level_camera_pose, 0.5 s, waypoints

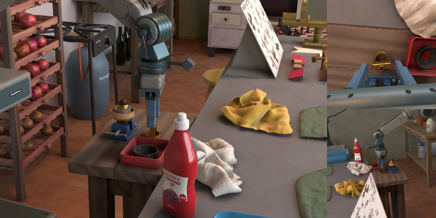R -17 511 1263, 0 100 -1, -11 -1 -99, 58. Camera 565, 1 36 93, 100 -2 0
R496628566500600499489499401058

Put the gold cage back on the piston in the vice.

R495635566501600499489499401058
